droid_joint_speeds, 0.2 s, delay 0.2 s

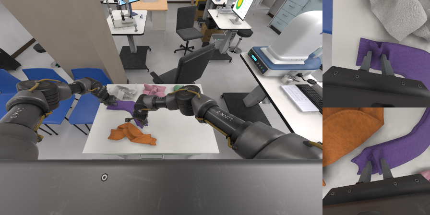R joints 64 -18 -111 59 -53 -27 42, 469 148 824, 26 16 -95, 81 51 31, 27. L joints 70 35 -110 58 -44 -4 117, 615 394 820, 21 0 -98, 0 -100 0, 26. Torso joints 871. Base. Camera 119 0 1553, 53 0 -85, 0 -100 0

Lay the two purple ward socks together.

[0.01, 0.04, 0.02, 0.14, -0.05, -0.07, 0.08, 0.63, 0.00, 0.03, 0.00, -0.03, 0.01, 0.03, -0.05, 0.63, 0.000, 0.000, 0.000, 0.00]
